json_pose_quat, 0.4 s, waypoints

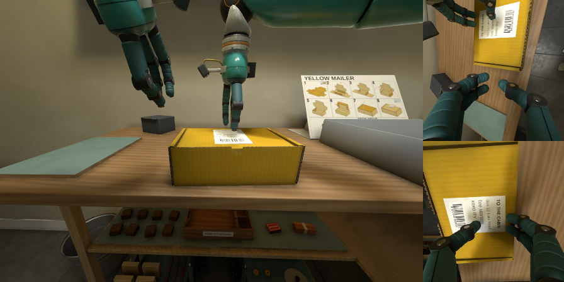R 551 -52 110, 2 0 -100, 100 3 2, 44, tips 0 -31 145, 12 30 146, -12 30 146. L 463 90 175, 47 -11 -88, -88 -3 -47, 15, tips 0 17 145, 12 -15 147, -12 -15 147. Base. Head 0 17. Camera 196 0 168, 96 0 -30, 0 -100 0
{"right": {"position": [0.551, -0.052, 0.110], "rotation": [0.007, 0.698, 0.716, 0.009], "gripper": 0.044, "thumb": [0.000, -0.031, 0.145], "index": [0.012, 0.030, 0.146], "middle": [-0.012, 0.030, 0.146]}, "left": {"position": [0.463, 0.090, 0.175], "rotation": [0.131, -0.687, 0.682, -0.212], "gripper": 0.015, "thumb": [0.000, 0.017, 0.145], "index": [0.012, -0.015, 0.147], "middle": [-0.012, -0.015, 0.147]}, "base": [0.000, 0.000, 0.000], "head": [-0.002, 0.300]}

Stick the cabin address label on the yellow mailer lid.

{"right": {"position": [0.542, -0.060, 0.112], "gripper": 0.045, "thumb": [0.000, -0.031, 0.146], "index": [0.012, 0.031, 0.147], "middle": [-0.012, 0.030, 0.147]}, "left": {"position": [0.472, 0.136, 0.187], "rotation": [0.098, -0.690, 0.685, -0.215], "gripper": 0.016, "middle": [-0.012, -0.016, 0.147]}}
